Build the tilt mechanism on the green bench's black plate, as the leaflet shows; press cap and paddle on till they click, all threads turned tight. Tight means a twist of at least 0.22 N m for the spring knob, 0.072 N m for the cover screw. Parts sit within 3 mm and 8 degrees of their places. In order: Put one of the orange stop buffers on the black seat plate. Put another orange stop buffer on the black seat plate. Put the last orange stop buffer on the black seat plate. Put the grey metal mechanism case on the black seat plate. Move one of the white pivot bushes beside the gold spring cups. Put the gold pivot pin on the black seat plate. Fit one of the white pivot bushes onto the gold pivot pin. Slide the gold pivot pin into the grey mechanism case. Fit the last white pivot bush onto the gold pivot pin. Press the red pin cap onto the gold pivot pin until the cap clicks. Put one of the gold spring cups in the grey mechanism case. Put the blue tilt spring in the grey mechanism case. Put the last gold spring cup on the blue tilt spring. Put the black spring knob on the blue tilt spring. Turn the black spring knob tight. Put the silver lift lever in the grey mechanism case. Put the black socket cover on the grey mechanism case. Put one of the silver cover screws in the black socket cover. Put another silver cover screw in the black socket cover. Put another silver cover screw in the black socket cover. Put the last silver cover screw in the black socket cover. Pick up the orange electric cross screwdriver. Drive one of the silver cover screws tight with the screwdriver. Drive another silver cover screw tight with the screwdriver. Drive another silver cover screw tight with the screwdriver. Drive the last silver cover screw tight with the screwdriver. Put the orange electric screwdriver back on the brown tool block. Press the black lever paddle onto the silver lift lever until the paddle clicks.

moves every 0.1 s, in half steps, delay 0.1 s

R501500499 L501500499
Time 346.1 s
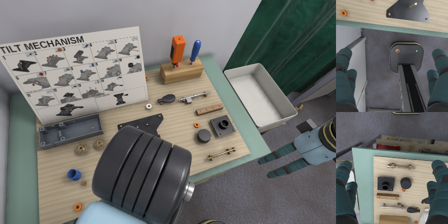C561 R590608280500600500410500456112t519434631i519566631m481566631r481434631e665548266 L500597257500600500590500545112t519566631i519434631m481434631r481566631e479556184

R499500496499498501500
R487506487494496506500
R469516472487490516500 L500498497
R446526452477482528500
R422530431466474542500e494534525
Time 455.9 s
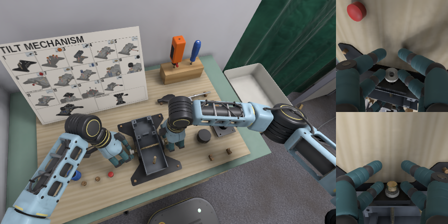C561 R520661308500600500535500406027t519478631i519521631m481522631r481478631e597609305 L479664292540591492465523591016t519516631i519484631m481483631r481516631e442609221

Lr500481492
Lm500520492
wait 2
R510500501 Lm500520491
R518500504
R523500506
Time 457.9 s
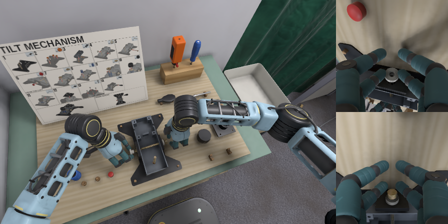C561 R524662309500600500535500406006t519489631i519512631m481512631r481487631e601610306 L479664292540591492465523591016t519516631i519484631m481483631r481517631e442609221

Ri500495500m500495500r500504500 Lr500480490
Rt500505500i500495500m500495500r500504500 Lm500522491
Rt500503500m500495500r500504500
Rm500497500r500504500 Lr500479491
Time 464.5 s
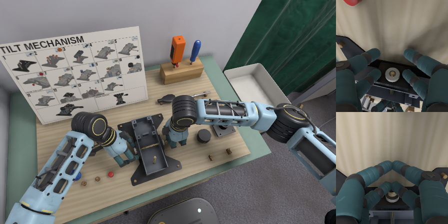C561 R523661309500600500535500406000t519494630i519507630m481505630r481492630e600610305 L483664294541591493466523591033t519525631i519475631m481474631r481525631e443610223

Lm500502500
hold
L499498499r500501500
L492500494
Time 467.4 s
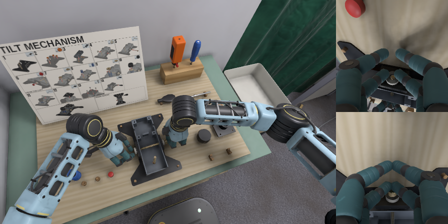C561 R523662309500600500535500406000t519494630i519507630m481505630r481492630e599610305 L480664293541591493466523591009t519513631i519488631m481488631r481512631e443610222

L511500503
L511500503
Rt500501499 L510498501
R500498497
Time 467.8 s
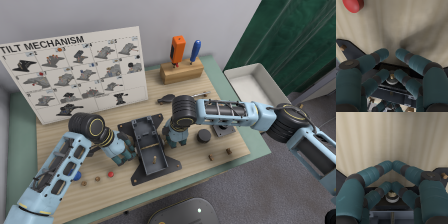C561 R523662309500600500535500406000t519494630i519507630m481505630r481492630e599610305 L482664293541591492466523591009t519513631i519488631m481488631r481512631e443610223

R497498497
R496498496 L501498499r500501500
R496498496 L497498497r500501501
R496498496 L492498494
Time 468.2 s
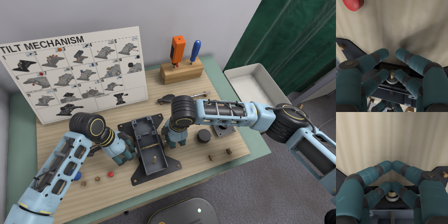C561 R522662309500600500535500406000t519493630i519507630m481505630r481492630e598610305 L482664293541591493466523591009t519513631i519488631m481488631r481512631e443610222

L487498493
L489500494
R501500499
Lr500500499
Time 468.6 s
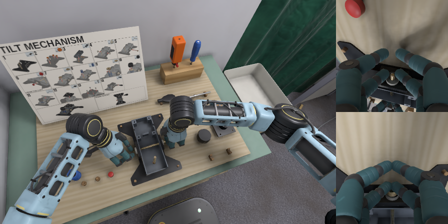C561 R521661308500600500535500406000t519493630i519507630m481505630r481492630e598610305 L480664292541591493466523591009t519513631i519488631m481488631r481513632e443610221

hold
Rt500502500
hold
hold
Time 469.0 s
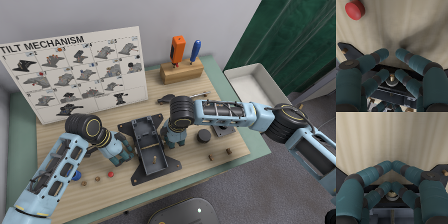C561 R521662308500600500535500406000t519493631i519507630m481505630r481492630e598610305 L480664292541591493466523591009t519513631i519488631m481488631r481513631e443610221

Rt500502499 L490486493
L473470487t500501500i500498500m500498500r500501500
L466454483497488500500t500509500i500491500m500491500r500509500e484472479
Rt500502499 L476444484496472499500m500491500
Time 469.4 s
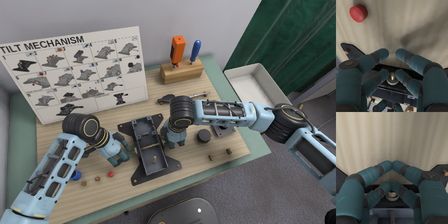C561 R521662308500600500535500406000t519494630i519507630m481505630r481492630e598610305 L477661291541591493466523591010t519513631i519487631m481487631r481513631e441608219

L489454486492450497500i500493500
L494472486489432494500
L496490484484422490500
L496498484483416486500
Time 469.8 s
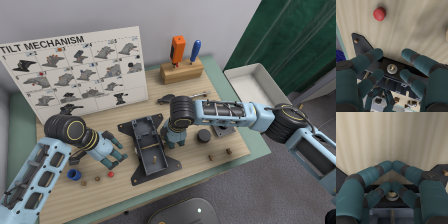C561 R521662308500600500535500406000t519494630i519507630m481505630r481492630e598610305 L474654289543590501440528575026t519521631i519479631m481479631r481521631e438604211

L496500484482416484500
L499500484482416482500
L499500484480418477500
L497500483480420475500
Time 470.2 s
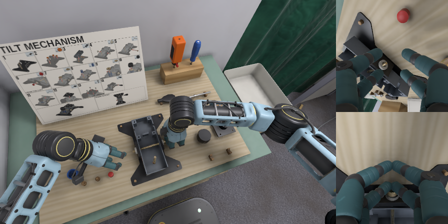C561 R521662308500600500535500406000t519494630i519507630m481505630r481492630e598610305 L473654287547587516415541532027t519522631i519479631m481479631r481522631e437601201

L496500484479420470500
L496500484477422469500
L499500487482440473500
L500500492490466484500
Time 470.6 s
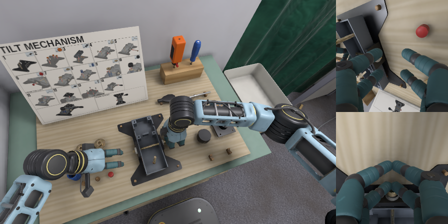C561 R521662308500600500535500406000t519494630i519507630m481505630r481492631e598610305 L472654284552580530421558481027t519522631i519478631m481479631r481522631e437596193

hold
hold
L501498499500500500500
hold
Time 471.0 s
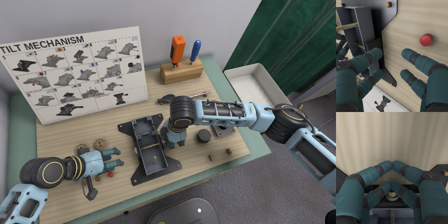C561 R521662308500600500535500406000t519494630i519507630m481505630r481492631e598610305 L472654284552579532424560475027t519522631i519478631m481479631r481522631e437595192

hold
hold
hold
Le503518500
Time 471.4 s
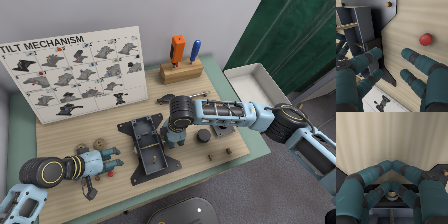C561 R521662308500600500535500406000t519494630i519507630m481505630r481492631e598610305 L472654284552579532424560475027t519522631i519478631m481479631r481522631e437595192

Le504526499
L503500500e507538496
Le508540497
Le513552496
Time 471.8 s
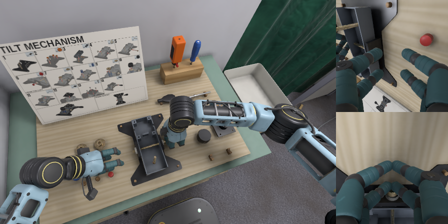C561 R521662308500600500535500406000t519494630i519507630m481505630r481492631e598610305 L472654284552579532424560475027t519522631i519478631m481479631r481522631e438601191

Le518564496
L503498497e525578497
Le535592501
L501498499e547602507
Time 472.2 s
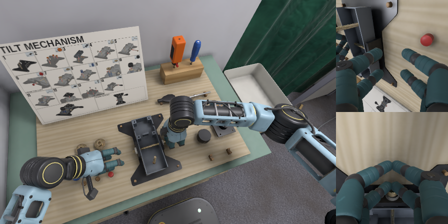C561 R521662308500600500535500406000t519494630i519507630m481505630r481492631e598610305 L472654284552579532424560476027t519522631i519478631m481479631r481522631e442613190

Le557604514
Le547578516
hold
hold
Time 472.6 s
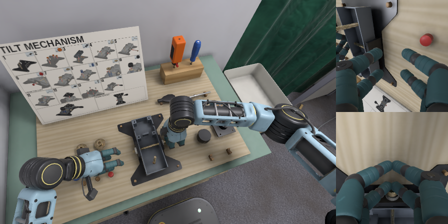C561 R521662308500600500535500406000t519494630i519507630m481505630r481492631e598610305 L472654284552579532424560475027t519522631i519478631m481479631r481522631e450627192

hold
L501498499
hold
hold
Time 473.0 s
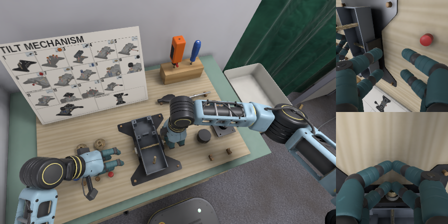C561 R521662308500600500535500406000t519494630i519507630m481505630r481492631e598610305 L472654284552579532424560475027t519522631i519478631m481479631r481522631e450627192

hold
L500500494492474486500
L500500489483450472500
L499500484477432460500
L499500484475430458500
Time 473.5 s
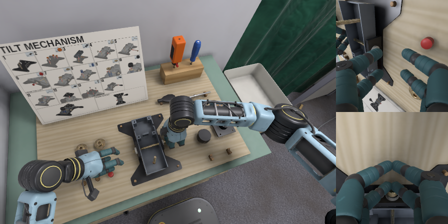C561 R521662308500600500535500406000t519494630i519507630m481505630r481492631e598610305 L472654283554576537436565459027t519522631i519478631m481479631r481522631e452628187

L496502484473432453500
L497502486473434450500
L497502486473436448500
L496500484472438446500
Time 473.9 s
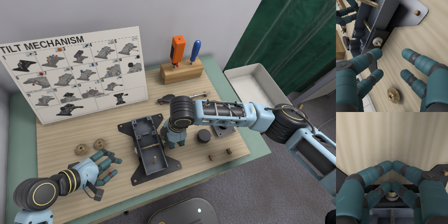C561 R521662308500600500535500406000t519494630i519507630m481505630r481492631e598610305 L471654281557567549480568430027t519522631i519478631m481479631r481522631e457632180

L496500484472440443500
L496502484472442441500
Rm500496499 L499502484470446439500
L497502486470448436500
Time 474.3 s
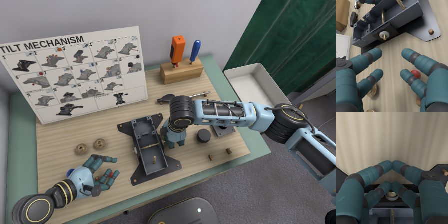C561 R521662308500600500535500406000t519494630i519507630m481505630r481492631e598610305 L470655279558555559530553421027t519522631i519478631m481479631r481522631e464635174

L497502486470452433500
Rt500501499 L497502486470454433500
L499502487475462441500
L500502489479470450500
